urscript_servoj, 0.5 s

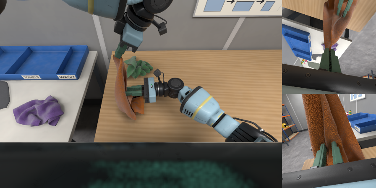R joints 47 18 -53 74 126 -50 -87, 467 58 971, -1 100 -8, 100 1 -1, 16. L joints 126 3 -113 81 104 -102 -19, 467 74 1169, 12 50 -86, -99 -1 -14, 2. Torso joints 516. Base. Head 0 52. Camera 89 0 1434, 62 0 -79, 0 -100 0
servoj([0.8176, 0.3165, -0.9269, 1.2959, 2.1909, -0.8813, -1.5271]) # right
rq_move(219) # right
servoj([2.1985, 0.0521, -1.9639, 1.4071, 1.8227, -1.7758, -0.3338]) # left
rq_move(249) # left
set_torso([0.516])
set_base([0.000, 0.000, 0.0000])
set_head([0.0001, 0.9076])

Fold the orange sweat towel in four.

servoj([0.8090, 0.3054, -0.9250, 1.2819, 2.1873, -0.8834, -1.5417]) # right
servoj([2.1984, 0.0517, -1.9638, 1.4062, 1.8234, -1.7764, -0.3327]) # left
rq_move(251) # left
